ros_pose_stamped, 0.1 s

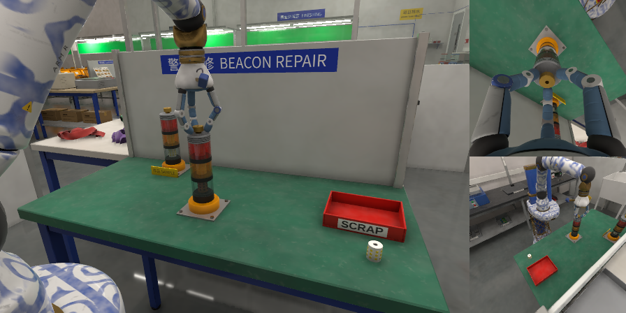R 551 72 229, 0 0 -100, -38 92 0, 31, tips 0 -24 147, 21 12 146, -20 11 146. Base. Camera 18 -374 389, 80 51 -33, 53 -85 -3
pose: {position: {x: 0.5509, y: 0.0716, z: 0.2294}, orientation: {x: 0.196, y: -0.981, z: 0.000, w: 0.001}}
gripper: {position: 0.0315}
thumb: {thumb_x: 0.0000, thumb_y: -0.0240, thumb_z: 0.1466}
index: {index_x: 0.0213, index_y: 0.0119, index_z: 0.1462}
middle: {middle_x: -0.0197, middle_y: 0.0114, middle_z: 0.1462}
base: {forward: 0.0000, left: 0.0000, turn_left: 0.000}

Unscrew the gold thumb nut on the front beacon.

pose: {position: {x: 0.5510, y: 0.0713, z: 0.2291}, orientation: {x: -0.043, y: -0.999, z: 0.003, w: 0.005}}
gripper: {position: 0.0317}
thumb: {thumb_x: 0.0000, thumb_y: -0.0235, thumb_z: 0.1467}
index: {index_x: 0.0218, index_y: 0.0115, index_z: 0.1462}
middle: {middle_x: -0.0207, middle_y: 0.0124, middle_z: 0.1462}
base: {forward: -0.0001, left: 0.0001, turn_left: 0.000}
